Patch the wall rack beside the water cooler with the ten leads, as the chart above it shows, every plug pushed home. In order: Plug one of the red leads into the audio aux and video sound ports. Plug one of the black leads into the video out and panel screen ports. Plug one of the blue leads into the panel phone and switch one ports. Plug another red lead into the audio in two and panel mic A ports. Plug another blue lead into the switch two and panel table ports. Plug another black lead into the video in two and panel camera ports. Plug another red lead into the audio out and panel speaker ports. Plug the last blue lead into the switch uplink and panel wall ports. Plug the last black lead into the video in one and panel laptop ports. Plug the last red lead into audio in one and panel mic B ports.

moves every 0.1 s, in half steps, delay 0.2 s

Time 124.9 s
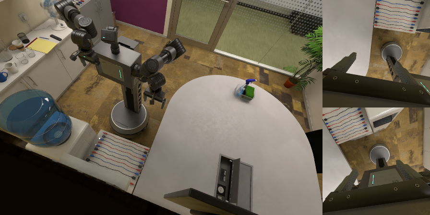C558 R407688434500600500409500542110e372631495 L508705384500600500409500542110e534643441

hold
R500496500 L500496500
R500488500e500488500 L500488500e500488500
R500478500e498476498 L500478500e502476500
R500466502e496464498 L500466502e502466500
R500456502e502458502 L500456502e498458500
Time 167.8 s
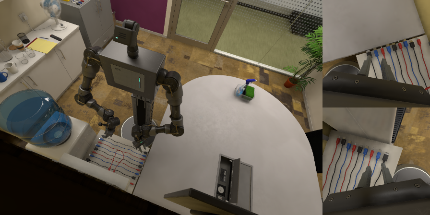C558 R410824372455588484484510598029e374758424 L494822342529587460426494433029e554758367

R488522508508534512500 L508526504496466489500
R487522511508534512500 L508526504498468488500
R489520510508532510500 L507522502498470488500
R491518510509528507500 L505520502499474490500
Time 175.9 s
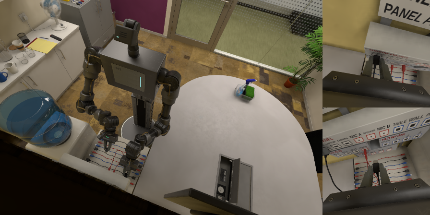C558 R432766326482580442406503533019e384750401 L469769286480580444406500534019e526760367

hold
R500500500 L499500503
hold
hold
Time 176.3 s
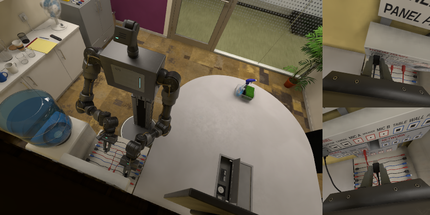C558 R432767325482580442406503534019e384750401 L469769286479579442406500534019e528760367

hold
L499500503500500500510
hold
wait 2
L503492508
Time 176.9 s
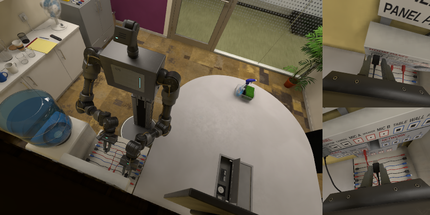C558 R432767325482580442406503533019e384750401 L469769287479579442406500534029e529760367

L509480518
L514470533498500501500
L519466548496500499500
L524468568495500498500
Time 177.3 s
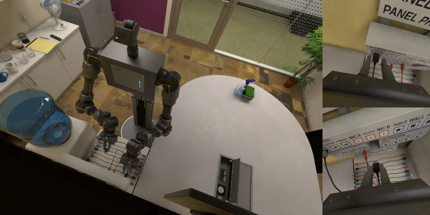C558 R432767325482580442406503533019e384750401 L470766289479579442406500534029e530760367

L530472583495498498500
L533486592500496500500
L537504599510490503500
R509504497 L536524602519486506500
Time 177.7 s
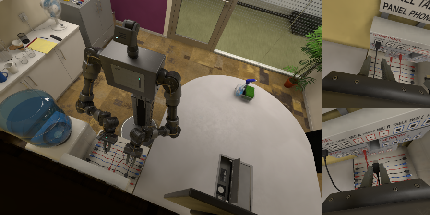C558 R432767325482580442406503533019e384750401 L475760304481577439406503533029e545757363

R528512490501498497500 L536538600524484508500e536514547
R550520480501494496500 L537554593527480510500e539514556
R568528471500492494500 L540568581524476508500
R576534464497490492500 L538580565519474506500
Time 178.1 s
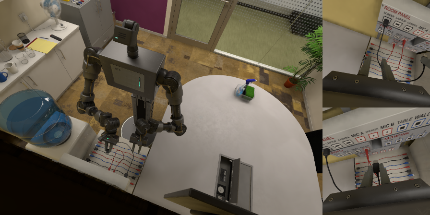C558 R436769324484580443406504533019e386750400 L483765325482583447403494523029e557757368

R576540456497492492500 L535590545513472502500
R558544448499496496500 L533600528509470497500
R529544439499500503500 L528602513507470495500
R503542437499506509500 L525598506505472496500
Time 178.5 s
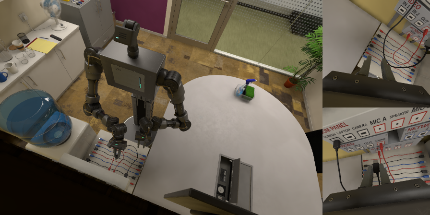C558 R451776315490580441404508527019e397751397 L491783337489589455401490503029e567758378

R487538439500508511500 L522586503505476496500
R481532447499508509500 L518570504505480496500
R483524459500508506500 L514550504503484497500
R489514474499506504500 L508532504501490497500
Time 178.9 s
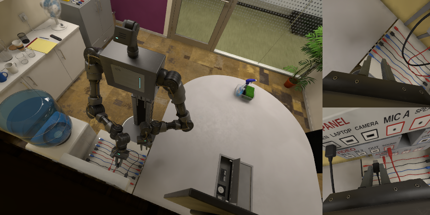C558 R451785303483580442405503531019e406747390 L496802338501590457402493483029e571755376

R494506489
hold
hold
L501500502
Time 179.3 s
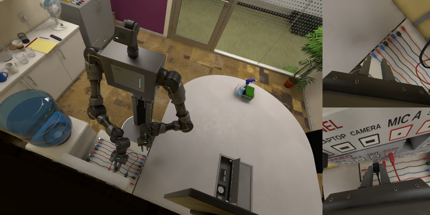C558 R450788298479579442406500534019e409745387 L497808338505591458403495477029e571755375

hold
hold
R499500496
R497498492499500503500
R497498491
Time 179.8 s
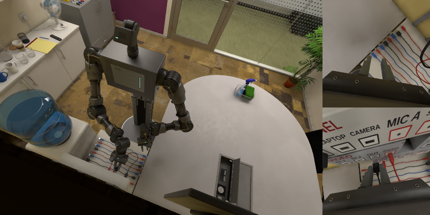C558 R450788298479579442406500534019e409745387 L498808338505591458403495477029e571755375

R496500489
R493500487
R493500486
R494500483
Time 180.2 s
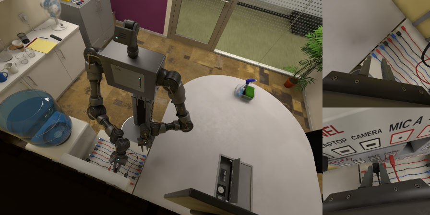C558 R449788296478578442406499534019e409744386 L498808338505591458403495477029e571755375

R493500479
R491500476
R490500472
R492500477
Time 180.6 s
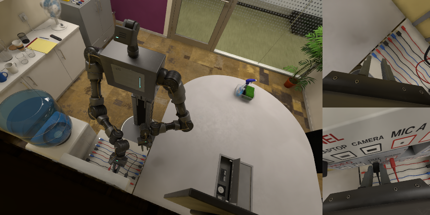C558 R448787294478579443406499534019e411743385 L498808339505591458403495477029e571755375

hold
R495500485
R497500492
R499500498
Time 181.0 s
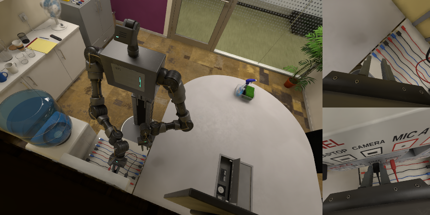C558 R448787293478580444406499534019e412742385 L498808339505591458403495477029e571755375

R501500502496500499500
hold
hold
R501500502500500500510
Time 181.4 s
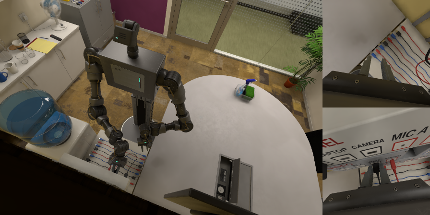C558 R448788293479579442406500534019e410743385 L497808338505591458403495477029e571755375

hold
hold
hold
R501498502
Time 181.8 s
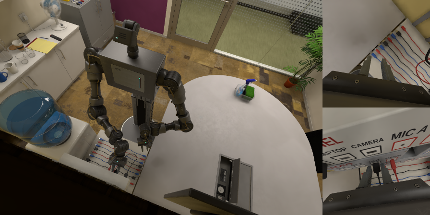C558 R448788294479578442406500534029e410743385 L497808338505591458403495477029e571755375

R505484513
R510470528
R517464547503498497500
R519466565507498495500
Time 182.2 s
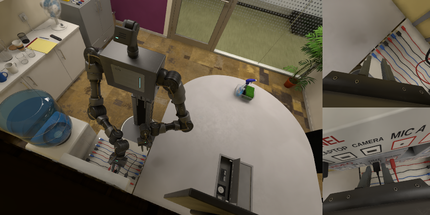C558 R448786295479578442406500534029e410743386 L498808338505591458403495477029e571755375

R522472586508498493500
R521478601512498492500
R507498608513504489500
R490518610514512486500
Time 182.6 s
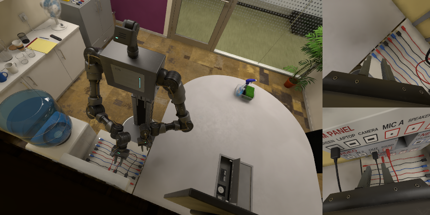C558 R452779308482581444405502533029e405747390 L498808338505591458403495477029e571755375

R477532608514516486500
R471538608514518486500
R462544603512522487500
R458548596510526488500
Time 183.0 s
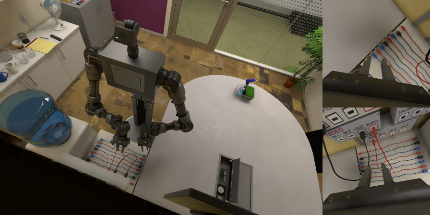C558 R452781330487587453408507538029e399754401 L498808338505591458403495477029e571755375

R450554586507532491500
R445554573505536496500
R441554555502538499500
R440552540499540503500 L499502498500498500500
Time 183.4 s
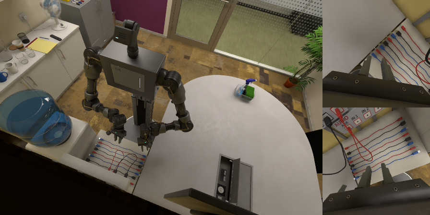C558 R443791350487591461417512555029e388758413 L498808338505591458403495477029e571755375

R439550532499540504500 L499508498500492500500
R441548530499538504500 L497516499499484498500
R442550529499538504500 L497524499499476498500
R444552526499538504496 L497528497497470497496
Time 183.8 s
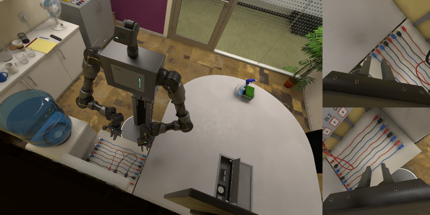C558 R431802360476591466436511576029e378756416 L497809338506591458403495475029e570755375

R448552521499538504500 L495534498499466496500
R449554518498538507500 L496536495499464496500
R453552512499538509500 L497536497499464496500
R459550510499538509500 L497534497496464495500
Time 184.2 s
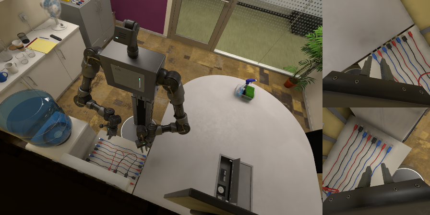C558 R419813365464590474459510591025e374756419 L497815337516590459410497456025e564756370

R465544508501538510500 L497534497495464493500
R471536508503536509500 L497532497495464491500
R477530506504536511500 L495532498495464491500
R479526506506536511500 L496530499492464490500
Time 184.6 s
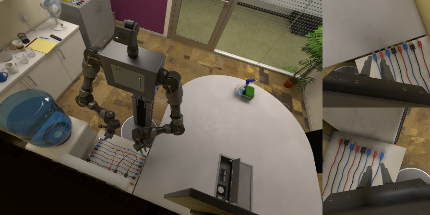C558 R410823367453587485485508598025e377758420 L496822337530588463425498434025e555758369

R480524503506536511500 L497528497492466490500
R482524504508534510500 L497528497494466489500
R484522503508532510500 L497526499497470491500
R486518503507528508500 L497520499497474491500
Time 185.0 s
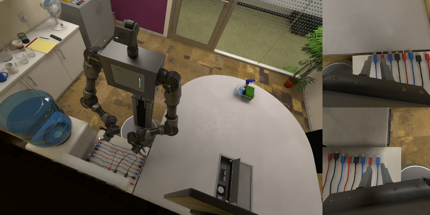C558 R405829368445583502511504599025e386760419 L495829336545584469444499417025e543760369

R490514501506522504500 L497516499497480492500
R492510503503514503500 L498512501498486494500
R496506501501508502500
hold
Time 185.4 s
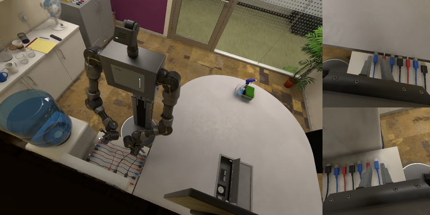C558 R402834369442580519531500595025e394761416 L495833336556580477461500408025e533761370

hold
L500500500
hold
hold
R491514505 L508516497500498500500
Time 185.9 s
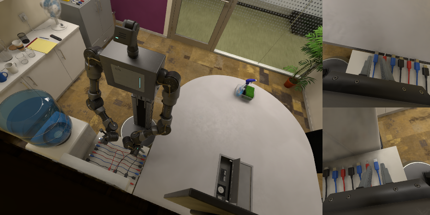C558 R402834369442579521534500594025e396761416 L495834336558579478464500407025e531762370

R484528508 L515530495498496501500
R487534507 L514534497
R496530501 L506528498
R502518499 L502516499
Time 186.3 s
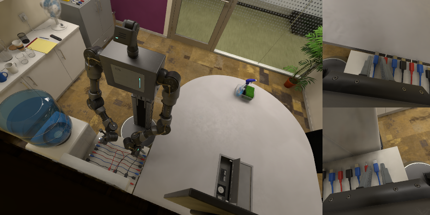C558 R399838370442579521534500594025e396762417 L497838335558579479466500406025e530762371

L500506500
hold
hold
R499500503500500500475 L500500500500500500475
L500500500
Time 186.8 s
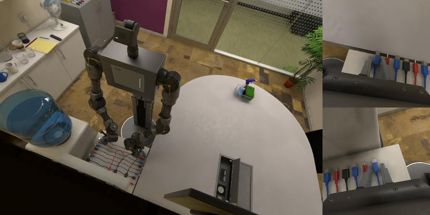C558 R399841370442579521534500594025e399762417 L497841335558579479466500406025e529762372

R500500500
hold
hold
hold
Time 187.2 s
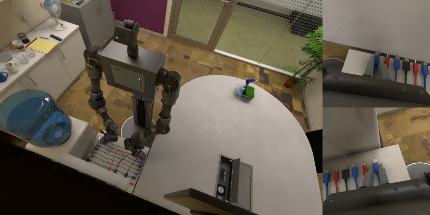C558 R399841371442579521534500594014e399762417 L497841335558579479466500406013e529762372

R500496500 L500496500
R503486501499494498500 L499486503501508502500
R504474501500486494500 L497474503501516504500
R507462502499480490500 L496464508500520506500
R510456503498478488500 L493456509501524508500
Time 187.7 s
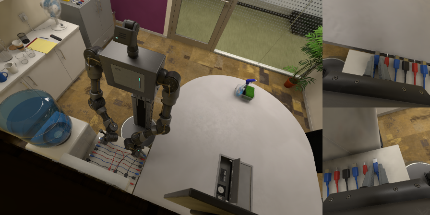C558 R400840370442579520533500595013e398762418 L497840335557579477464500407013e530762372

R510456503498474488500 L491458510500526506500
R507458502498470488500 L488460508500526506500
R506460500498468488500 L484466508502526506500
R506462500498466488500 L482468509502526506500
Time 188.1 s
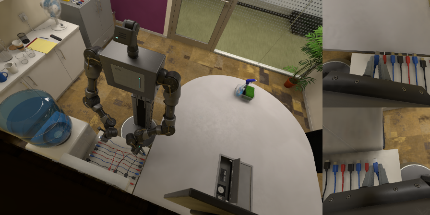C558 R402832371447584509517500599013e386761421 L495832337548582469448497414013e540761369

R506460500498464488500 L480468509500526506500
R506462500498464488500 L480468509500526506500
R506462498498464488500 L477468508501526508500
R506462498500464487500 L480470509503526508500
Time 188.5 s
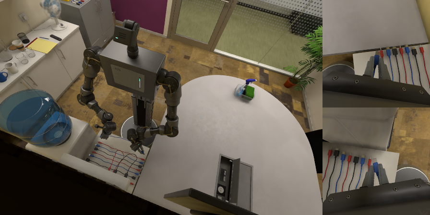C558 R403823371454588495492501600013e376759426 L492825339538584461433495426013e546758365

R508462497502466487500 L480470509502526506500
R508464499502466489500 L482468509502526506500
R506464500502464489500 L479468507503526508500
R506462500502464489500 L479468507503526508500
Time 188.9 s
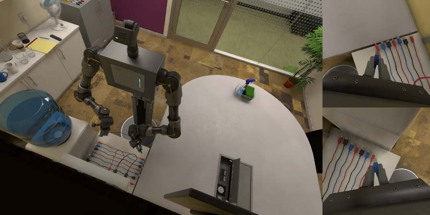C558 R404815370465592485467503594013e370758433 L487818341525586456421492440013e549756362

R506456498501464491500 L476464509500528506500
R503450497500464494500 L470456511499530504500
R497446497498466494500 L462450512499534504500
R494440496494470496500 L455442510498536505500
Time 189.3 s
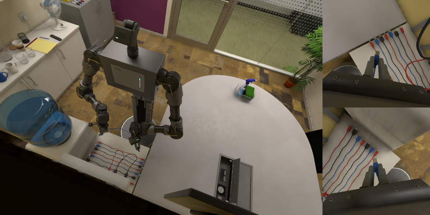C558 R406807370478595478444506582013e371760442 L483811342512588453411489456013e553754360

R492438496491474499500 L452440509496536506500
R488436496490478501500 L448438510493536505500
R485434493488480502500 L444434509491536505500
R483432487486480503500 L441432506491536505500
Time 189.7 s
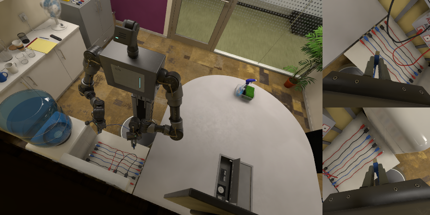C558 R405794370486595471427510567013e371761447 L474799345496587451403485480013e552753357

R477432472486482509500 L434432498490536501500
R469432454485484516500 L426432488489536498500
R461436431487484524500 L420438473487530494500
R455444416487486530500 L419446463486526490500
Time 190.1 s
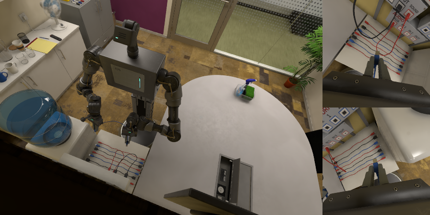C558 R401780367488591460418513555013e367759446 L461785346480583448402482508013e546752354

R454452408488488532500 L421452458485522488500
R454460406487488530500 L429458455487518488500
R460476410490488519500 L442466457490512491500
R463492415493488509500 L455474457494506494500
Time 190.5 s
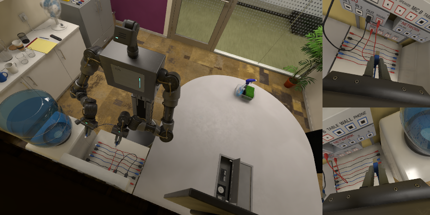C558 R392768350475583450411500545013e361753432 L445773339475580445405490529013e531753354

R471508423496490499500 L471484459499500496500
R476518432496492495500 L482490462501498497500
R481522447497494492500 L491494469504496499500
R487518462498496494500 L494496477
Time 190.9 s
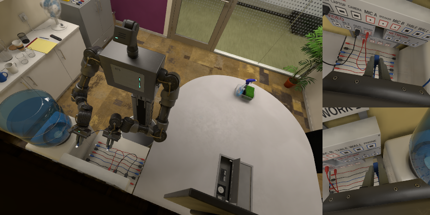C558 R384766332473578444407495538013e368755425 L434768330477579443406497534013e520751353

R491510482499498496500 L498498488
R496504495
hold
hold
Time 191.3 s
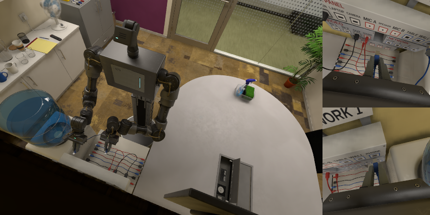C558 R382769324479579442406500534013e385761423 L433767325478580444405497532013e517752354

hold
R499502496
R497502492498500501500
R497502491
